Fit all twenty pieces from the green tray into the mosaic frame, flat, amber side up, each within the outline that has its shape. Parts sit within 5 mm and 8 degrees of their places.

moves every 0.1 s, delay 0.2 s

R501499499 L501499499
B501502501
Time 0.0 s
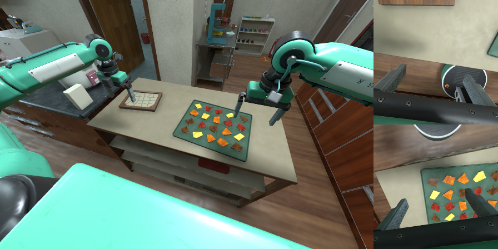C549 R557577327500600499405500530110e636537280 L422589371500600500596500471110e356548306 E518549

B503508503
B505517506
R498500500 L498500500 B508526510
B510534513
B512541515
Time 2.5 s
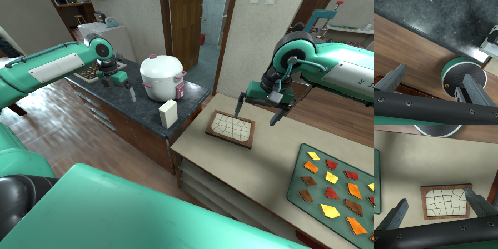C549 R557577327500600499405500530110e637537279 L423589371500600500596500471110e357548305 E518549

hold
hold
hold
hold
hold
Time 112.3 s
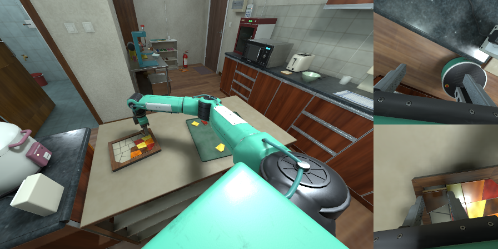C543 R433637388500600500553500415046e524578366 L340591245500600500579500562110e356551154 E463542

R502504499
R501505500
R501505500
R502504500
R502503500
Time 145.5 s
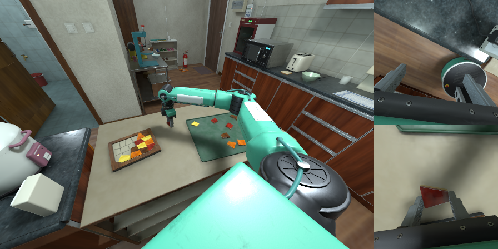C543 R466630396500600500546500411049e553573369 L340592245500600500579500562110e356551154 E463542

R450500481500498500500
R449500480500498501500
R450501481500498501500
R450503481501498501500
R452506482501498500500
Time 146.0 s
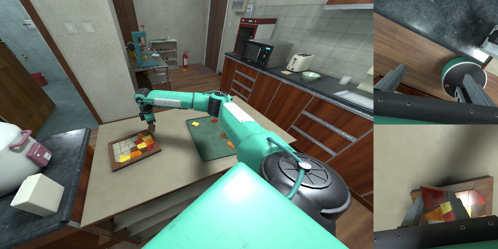C543 R438630386500600499549499413049e528575367 L340592245500600500579500562110e356551154 E463542

R459509484500498500500
R469510488500498501500
R484511493
R495510497
R500506500
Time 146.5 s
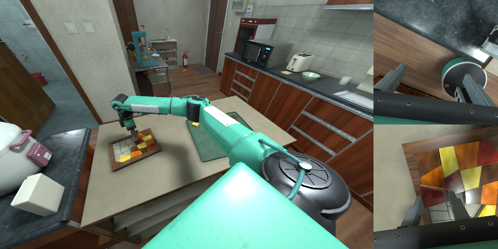C542 R417634378500600500553500415049e509577361 L340592245500600500579500562110e356551154 E463542

hold
hold
R502499499
hold
R502501499
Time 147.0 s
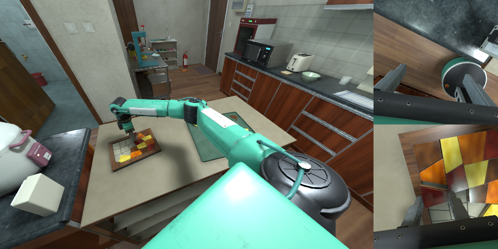C542 R416637378500600500552500415049e508578361 L340592245500600500579500562110e356551154 E463542

R502502499
R502504499
R502505500
R503505501
R504504501
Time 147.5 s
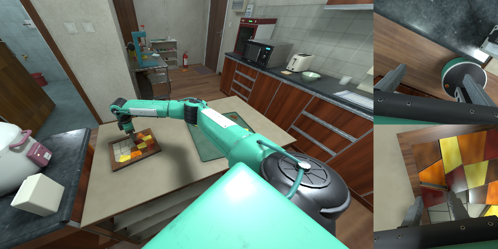C542 R416638377500600500552500415049e509579361 L340592245500600500579500562110e356551154 E463542

R503503501
R502502500
hold
hold
hold
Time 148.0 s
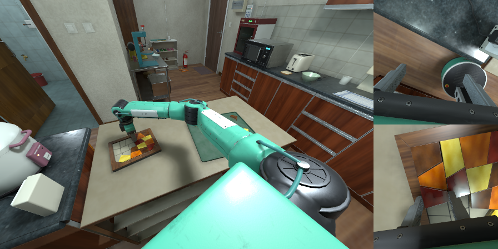C542 R417641378500600500552500415049e509580361 L340592245500600500579500562110e356551154 E462542

hold
hold
R502499500
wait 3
R501499500500500500510
R501499500500500500507
hold
hold
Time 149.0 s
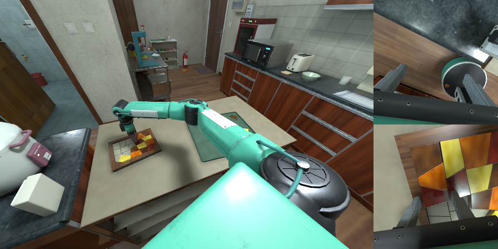C542 R417641378500600500552500415059e509580361 L340592245500600500579500562110e356551154 E463542

hold
hold
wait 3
R503492499
R508485499
R525483499500498500500
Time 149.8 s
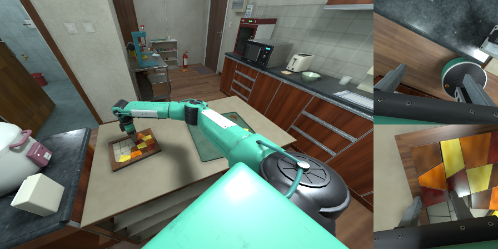C542 R417641378500600500552500415056e509579361 L340592245500600500579500562110e356551154 E462542

R543487498500497500500
R553490498500496500500
R556493497500496500500
R557495497499496500500
R557496497499496499500e554496505
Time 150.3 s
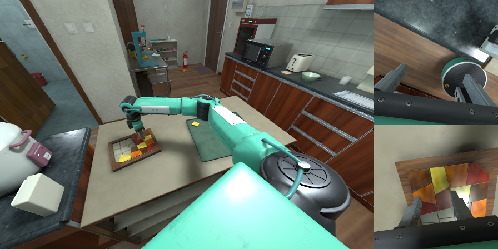C543 R435634377500600501556501417056e531577367 L340592245500600500579500562110e356551154 E462542

R557496497499496499500e553494502
R557497497500495500500e553493499
R558498497500495500500
R558498497499496499500
R557498497499496499500
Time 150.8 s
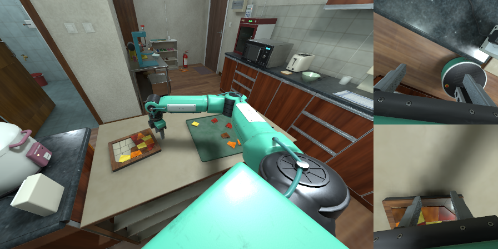C543 R464632376499600501563501422056e561574368 L340592245500600500579500562110e356551154 E463542

R557499497500496499500
R557500496500496500500
R556499496499495500500
R556500497499495500500
R556500497500496499500
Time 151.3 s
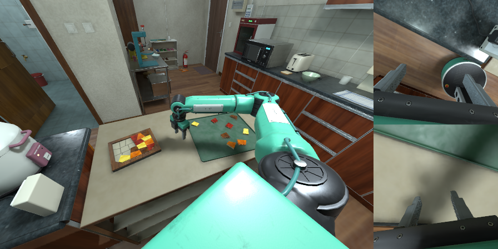C542 R494632375500600500569501427056e589570360 L340592245500600500579500562110e356551154 E463542

R556500496500496499500
R556500496500496500500
R555501497500496500500
R555502497499496499500
R556503497499495499500
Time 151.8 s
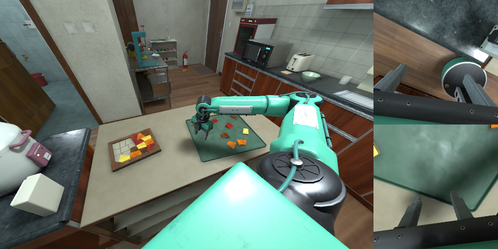C542 R524632374499600500574501433056e614561344 L340592246500600500579500562110e355551154 E463542

R556503496500495500500
R554504496500496500500
R553505496500496500500e523484465
R546507497500497500500
R536508498500497500500
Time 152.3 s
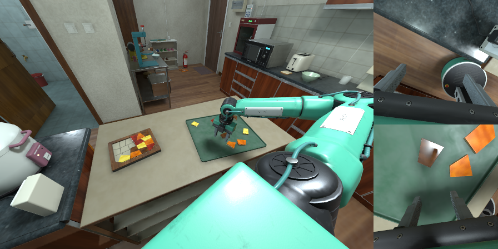C542 R553635373500600500579500439056e630551324 L339592246500600500579500562110e355551154 E462542

R522510499
R509510499
R502506499
hold
hold
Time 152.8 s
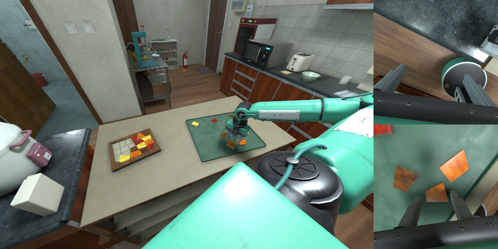C542 R566640372500600500582500442056e633548319 L339592246500600500579500562110e355551155 E462542

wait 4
R499500499
hold
hold
hold
R501502499
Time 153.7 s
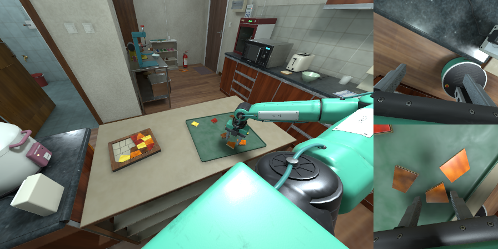C542 R566640372500600500582500442056e633548319 L339592246500600500579500562110e355551155 E463542

R501506499
R501509499
R500510499
R500508500
R500505500
hold
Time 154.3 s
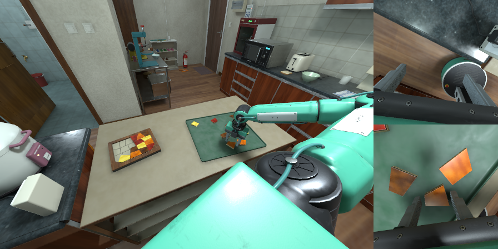C542 R566644372500600500582500442056e632549321 L339592246500600500579500562110e355551155 E463542

hold
R501499499
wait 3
R500499499500500500460
R500499499500500500460
R500499499500500500460
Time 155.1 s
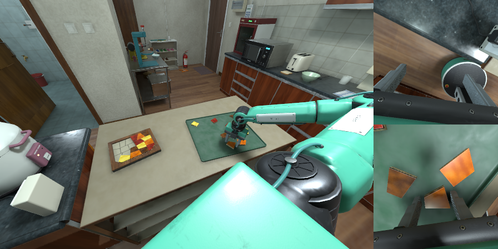C542 R566645372500600500582500442056e632549321 L339592246500600500579500562110e355551154 E463542

R501499500500500500490
R501499500500500500490
R500499499500500500490
R500499499
hold
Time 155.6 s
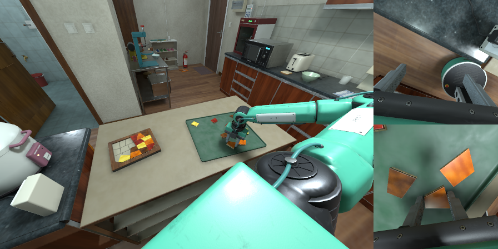C542 R566645372500600500582500442045e632549321 L339592246500600500579500562110e355551155 E463542

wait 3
R501492499
R498484499
R483479497501497500500
R467479495500495500500
R455483494500493500500
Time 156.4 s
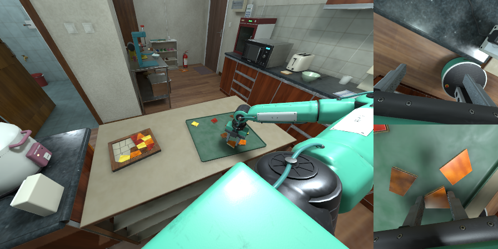C542 R565641372500600500582500442045e632548320 L339591246500600500579500562110e355551155 E463542

R449488494500492500500
R448491494500492500500
R448492493500492500500
R447493493500492501500
R447494493500491501500
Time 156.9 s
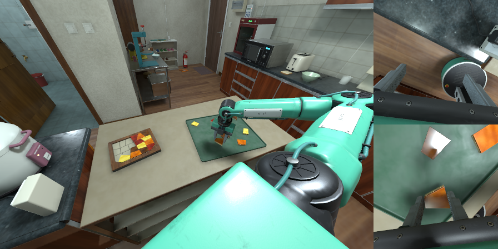C542 R540634369501600500589499454045e622557336 L339592246500600500579500562110e355551154 E463542

R447495493500491500500e461518536
R447496493500492500500e457515535
R448496494500492501500
R448496493500492501500
R447496493500492500500
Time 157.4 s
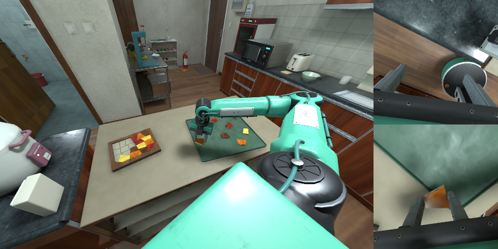C542 R511631365500600500595500469045e601566354 L340591246500600500579500562110e355551154 E462542

R447497493501492500500
R447498493501492501500
R448498493500492501500
R447498493500491501500e445506514
R447498493500491500500e444502512
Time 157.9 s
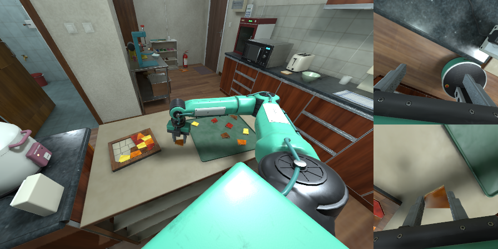C542 R482630361500600500599500483045e573573366 L340591246500600500579500562110e356551154 E463542

R448499494500492500500
R448500494500492501500
R448500494501492501500
R448500493501492501500
R448501493500491501500
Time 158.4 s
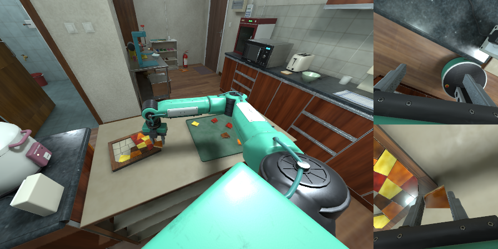C543 R454629358500600500600500499045e544575369 L340591245500600500579500562110e356551154 E463542

R448502494500491501500
R449504494500492501500
R450506494501493501500
R458508495501493501500
R468510496501494501500
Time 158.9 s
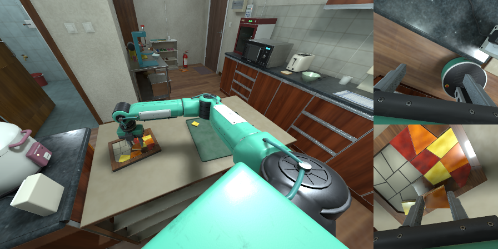C542 R425631354500600499599500515045e516576364 L340591245500600500579500562110e356551154 E463542

R482511499
R494510500
R501506501500500500500
hold
hold
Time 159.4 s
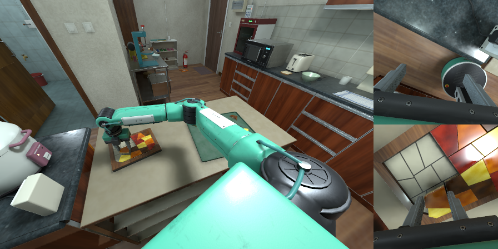C542 R413636353500600500598500521045e507578360 L340591245500600500579500562110e356551154 E463542

R501499499
hold
hold
R502499500
R503499500
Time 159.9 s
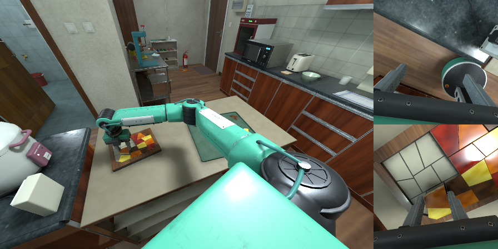C542 R413637353500600500598500521045e507578360 L340591245500600500579500562110e356551154 E463542

hold
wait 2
R501500500
R501502500
R501504500
R502505500
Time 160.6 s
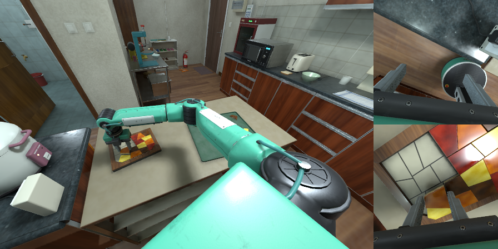C542 R413637353500600500598500521045e507578360 L340591245500600500579500562110e356551154 E463542

R502505499
R503505498
R503503498
R502502499
hold
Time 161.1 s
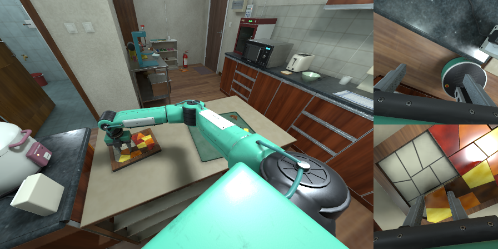C542 R414640353500600500598500521045e507580360 L340591245500600500579500562110e356551154 E463542

hold
hold
R501499500500500500510
R501499500500500500508
hold
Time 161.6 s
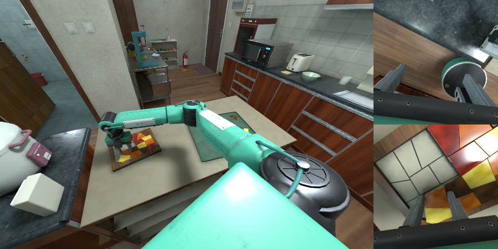C542 R414641352500600500598500521046e507580360 L340591245500600500579500562110e356551154 E463542

hold
hold
hold
R503492500
R506486502500501501500
R519484511500504501500
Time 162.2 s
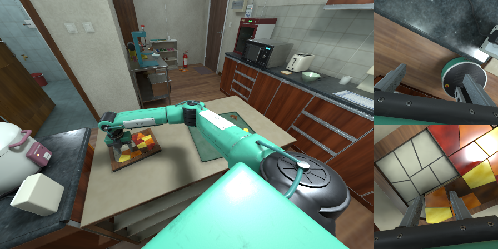C542 R414640352500600500598499521053e507580360 L340591245500600500579500562110e356551154 E462542

R533486520500508500500
R542489526500510500500
R545492527500510500500
R545494527499510500500
R545495527499510500500
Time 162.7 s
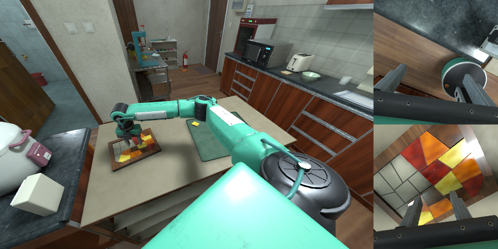C543 R430633363500600501600500508053e524577366 L340591245500600500579500562110e356551154 E462542

R545497527500510499500
R545498527500511499500
R545498527500511500500
R545498527500510500500e540494500
R545498527500510500500e537492499
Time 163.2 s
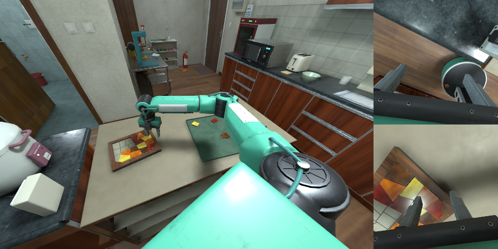C543 R454632378500600500599500488053e547575369 L340591245500600500579500562110e356551154 E463542

R545499527500510500500
R545500527500510499500
R545500528500511499500
R545501527500511500500
R545502527500510500500
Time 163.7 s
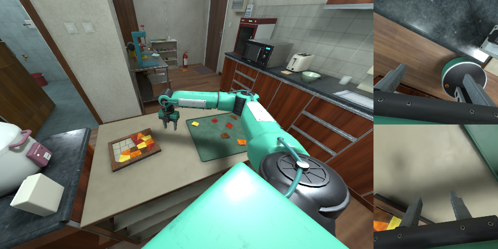C543 R477632393500600500595500469053e567572367 L340591245500600500579500562110e356551154 E462542

R545502527500510500500
R544503527500510500500
R544504526500510500500
R542505525501510500500
R537507522501509499500
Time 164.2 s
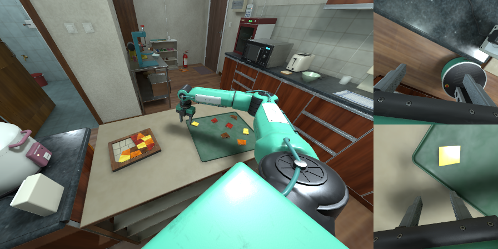C543 R500634408500600499588500452053e582571363 L340591245500600500579500562110e356551154 E462542

R529509517500507499500
R517510510500504500500
R507510503
R502506500
hold
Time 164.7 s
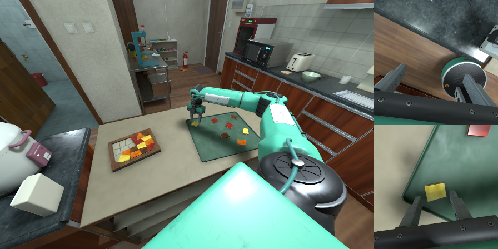C543 R513639416500600500582500443053e588572360 L340591245500600500579500562110e356551154 E463542

hold
hold
hold
R499499499
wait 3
R500502499
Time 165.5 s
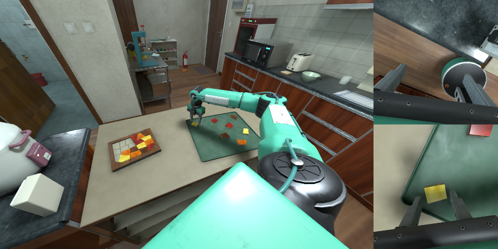C543 R512640416500600500582500443053e587572360 L340591245500600500579500562110e356551154 E463542

R500505499
R501508499e496500502
R501510499
R500508499
R500505499
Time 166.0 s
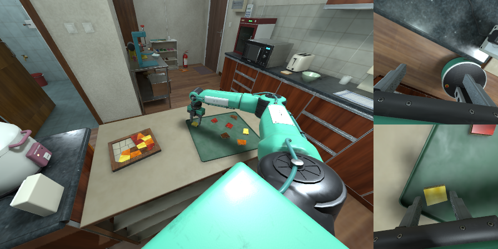C543 R512643416500600500582500443053e587572361 L340592245500600500579500562110e356551154 E463542

hold
hold
R501499499
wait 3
R500499499500500500460
R500499499500500500460
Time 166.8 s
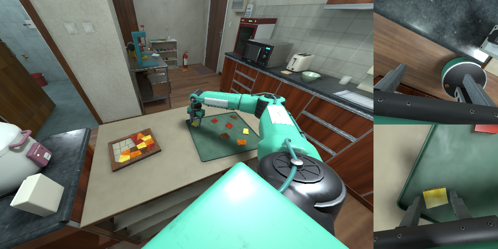C543 R512645416500600500582500443053e587573361 L340592245500600500579500562110e356551154 E463542

R501499499500500500460
R501499500500500500490
R501499499500500500490
R500499499500500500490
hold
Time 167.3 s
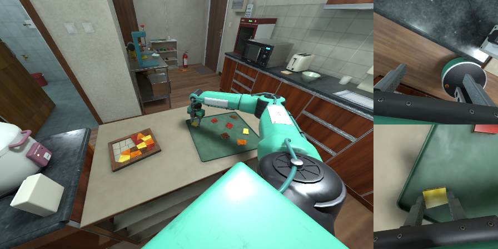C543 R512645416500600500582500443042e586573361 L340592245500600500579500562110e356551154 E463542

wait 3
R501492499
R499484498500498500500
R488478493500490500500
R475477487500480500500
R466482482500472500500
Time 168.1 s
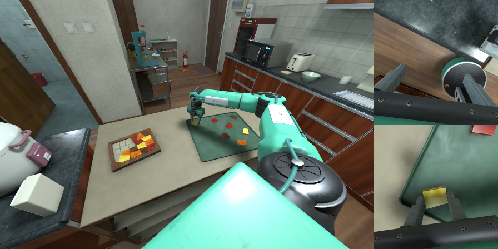C543 R510639414500600500585500448042e586571361 L340591245500600500579500562110e355551154 E463542

R461487480500469500500
R461490479500468500500
R462492479500468500500
R462493479500468500500
R461494479500468500500
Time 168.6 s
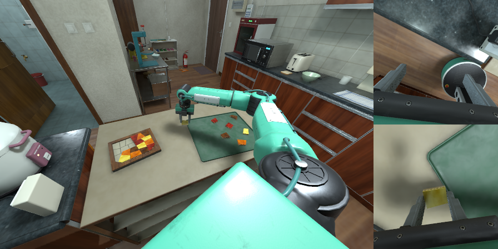C543 R491632404500600500600500502042e576571365 L340592245500600500579500562110e356551154 E463542

R461495479499468500500e469498508
R462496479499468500500
R461496480500468501500
R462496480500468501500
R462496479500468500500
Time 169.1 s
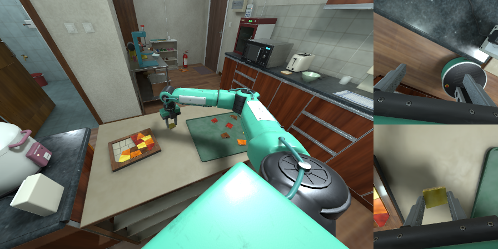C543 R470630393500600500581500558042e560571369 L340591245500600500579500562110e356551154 E463542

R461497479500468500500
R461499479500468501500
R462499480500468501500
R462499480500468500500
R462500480500468500500
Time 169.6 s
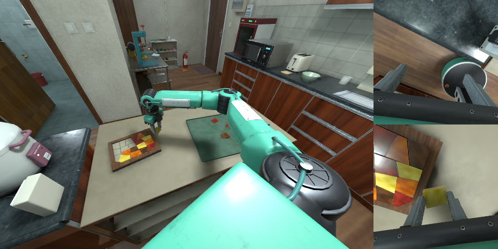C543 R449629382500600500534500594042e542572369 L340592245500600500579500562110e356551154 E463542

R462501479500468501500
R462502479500468501500
R463503480500468500500
R464505480500469500500
R469508483500473501500
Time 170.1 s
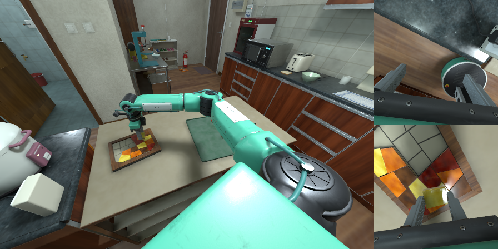C542 R428630371500600500475500597042e521572366 L340592245500600500579500562110e356551154 E462542

R476510487501479501500
R486511492501488501500
R496510497500495500500
R501506499
hold
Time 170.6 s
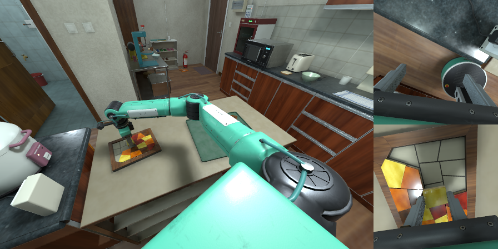C542 R417636365500600500445500584042e510574362 L340592245500600500579500562110e356551154 E463542

hold
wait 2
R502499501
R503499501
hold
hold
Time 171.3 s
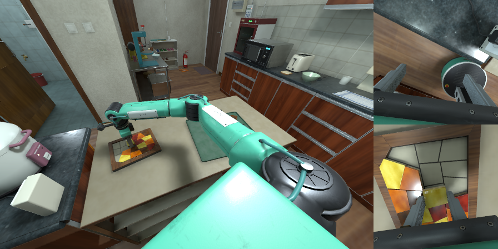C542 R417637366500600500445500584042e510574362 L340592245500600500579500562110e356551154 E463542

hold
R501500499
R501502499
R501504500
R502505500
R503505499
R504505499
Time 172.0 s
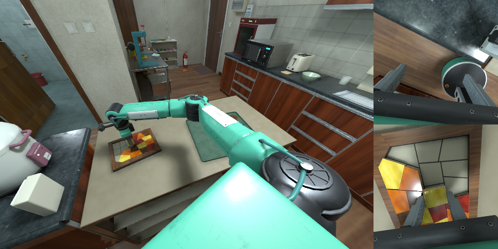C542 R417638366500600500445500584042e510575362 L340592245500600500579500562110e356551154 E463542

R503503499
R502502500
hold
hold
hold
